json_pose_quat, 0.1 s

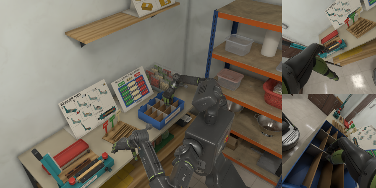R 490 -389 77, 1 13 -99, 13 98 13, 0, tips 15 41 124, 23 52 125, 7 53 125, -10 38 58, -22 41 52. L 308 359 344, 0 0 -100, -100 0 0, 96, tips 15 12 123, 21 -106 124, 4 -106 125, -13 -107 122, -28 -104 102. Base. Camera -273 989 1361, 48 -64 -60, -81 -58 -4
{"right": {"position": [0.490, -0.389, 0.077], "rotation": [0.001, -0.066, -0.996, -0.063], "gripper": 0.000, "thumb": [0.015, 0.041, 0.124], "index": [0.023, 0.052, 0.125], "middle": [0.007, 0.053, 0.125], "ring": [-0.010, 0.038, 0.058], "little": [-0.022, 0.041, 0.052]}, "left": {"position": [0.308, 0.359, 0.344], "rotation": [0.001, 0.707, -0.707, 0.000], "gripper": 0.096, "thumb": [0.015, 0.012, 0.123], "index": [0.021, -0.106, 0.124], "middle": [0.004, -0.106, 0.125], "ring": [-0.013, -0.107, 0.122], "little": [-0.028, -0.104, 0.102]}, "base": [0.000, 0.000, 0.000]}

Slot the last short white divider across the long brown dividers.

{"right": {"position": [0.490, -0.390, 0.077], "thumb": [0.015, 0.040, 0.124], "index": [0.024, 0.053, 0.125], "middle": [0.007, 0.054, 0.125], "little": [-0.021, 0.041, 0.052]}}
